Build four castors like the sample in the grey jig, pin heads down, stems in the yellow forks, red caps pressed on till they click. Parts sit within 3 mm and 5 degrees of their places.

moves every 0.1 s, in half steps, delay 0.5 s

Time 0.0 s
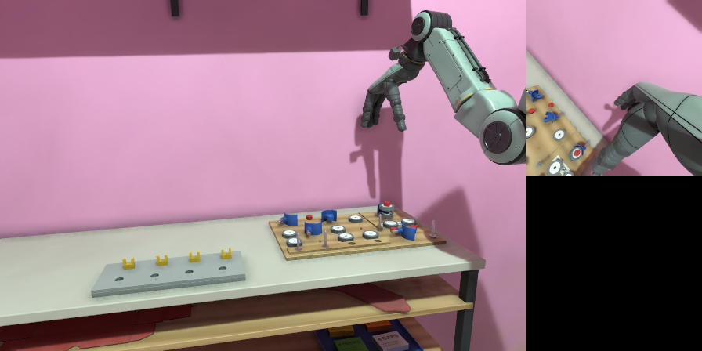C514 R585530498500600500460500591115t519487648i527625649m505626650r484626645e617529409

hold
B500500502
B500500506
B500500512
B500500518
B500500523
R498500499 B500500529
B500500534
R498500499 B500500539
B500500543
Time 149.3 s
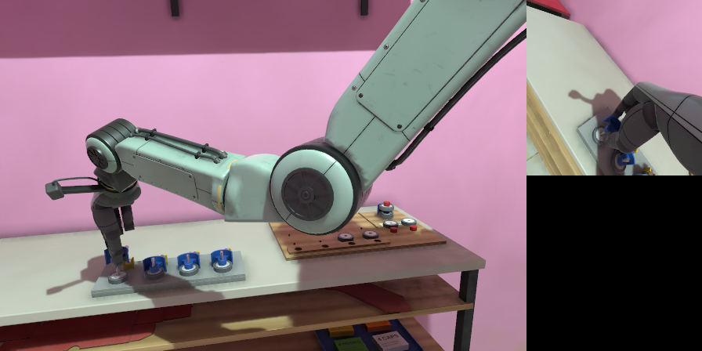C514 R425583417502600503450498586016t519532649i520581650m508553578r486551570e518532350

hold
hold
Rt501505499i501495499
Rt500502500i500498500
Rt500499500i500501500
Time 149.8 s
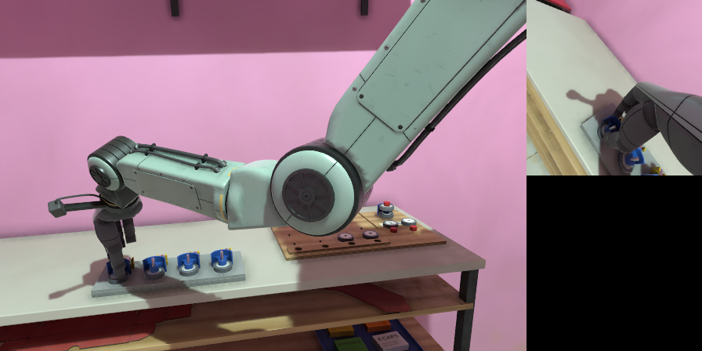C514 R425589417503600503450499586016t519532649i520581650m509553578r486551570e519532350

hold
Rt500499500i500501500
Rt500499500i500501500
Rt500497500i499503500
Rt500493500i499506500m500499503r500499503
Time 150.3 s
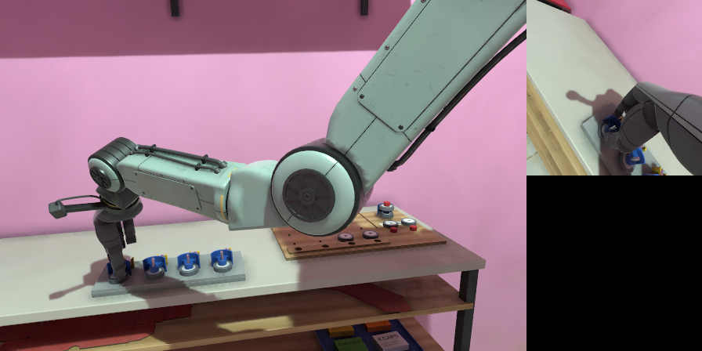C514 R425589417503600503450499586017t519531649i520582651m509553578r486551570e519532350

Rm500499507r500498506
Rt500496500m500500507r500499506
Rt500499500m499500507r501499506
Rm499500505r501499504
Rm500500503r500499503
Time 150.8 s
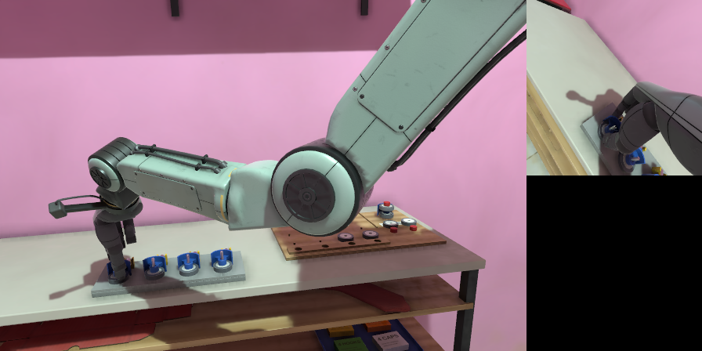C514 R425589417503600503450499586023t519527649i519585650m509553578r486551570e519532350

R500490500m500500502
R500476500
R500456500
R502438501
R517428505
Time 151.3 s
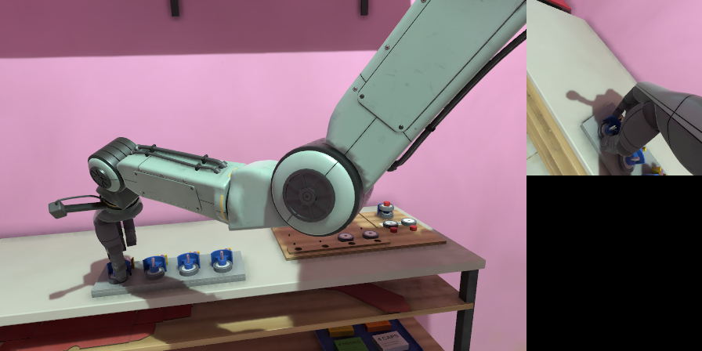C514 R425589417503600503450499586028t519524649i519589651m508552588r487549578e519532350

R534428511
R554452516
R565476519
R556492517
R538494512
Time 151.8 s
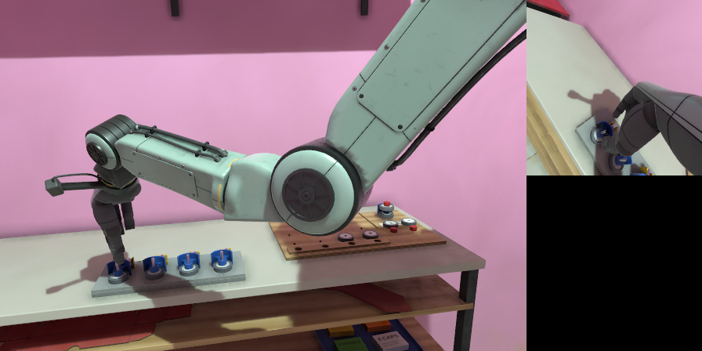C514 R426578417502600503450498586028t519524649i519589651m508552589r486549579e519532350

R523498508
R511500505
R506500502
hold
hold
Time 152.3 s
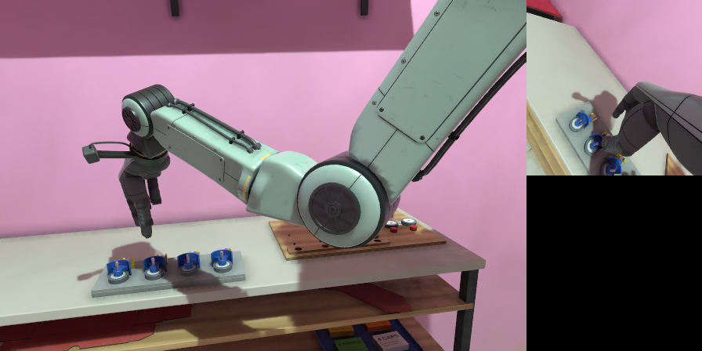C514 R440568421502600503450498586028t519524649i519589651m508552589r486549579e526537351

R500500500
hold
Rt500496501i500504501
Rt500485502i499516501
Rt500473500i500528499
Rt501470498i501529497
Rt501478497i501520497
hold
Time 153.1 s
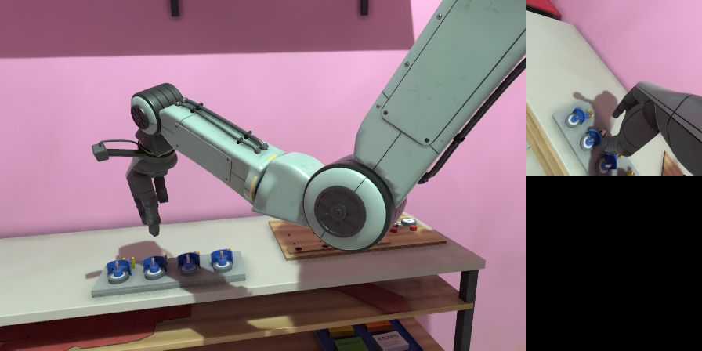C514 R442568422503600503450499586028t519524649i519589651m508552589r486549579e528538351

hold
hold
R514500504500498500500t500501500i500498500
R530502510500496500500t500505501i500495501
R558504517500492500500t500508501i500493501
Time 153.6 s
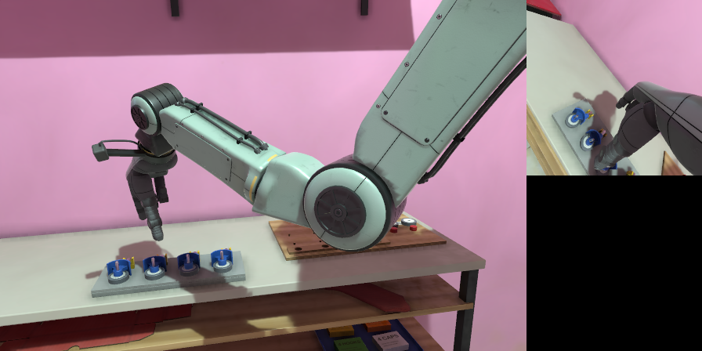C514 R442568422503600503450499586080t520489648i520625649m508552589r486549579e528538351

R582506526500488500500t500510500i500494499
R605508532500484500500t499510500i499496498
R621510536498480501500t500510500i500497498
R627510537498476501500t500510500i500496499
R626510539500474500500t500510498i500493500
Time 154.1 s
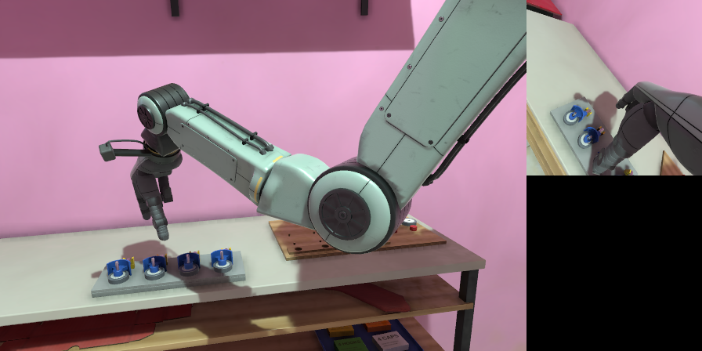C514 R446569423503600503448499586076t520489648i520618651m508552589r486549579e530539351

R624510539500474500500t500511492i500490496
R624510539498474499500t501511485i500489490
R624510539498472499500t502510482i501490485
R626512539498472499500t501504490i502493487
R626512539498474499500t501503494
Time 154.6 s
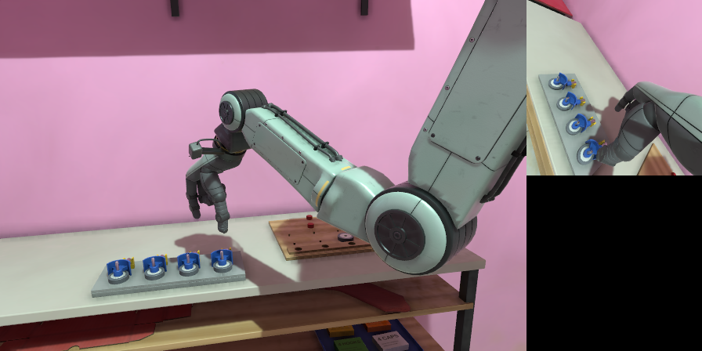C514 R478571433501600503432498574054t520507649i520607650m508552589r486549579e552546349

R626512539498474499500t501503498i500500501
R624514539498474499500t501508497i500496501m500500498r500500498
R624516539499476498500t499500501i500499499m500500501r500500501
R624522539499478498500t499504501i501493496m500500499r500500499
R620526538499480498500t500496500i501501496m500500501r500500501
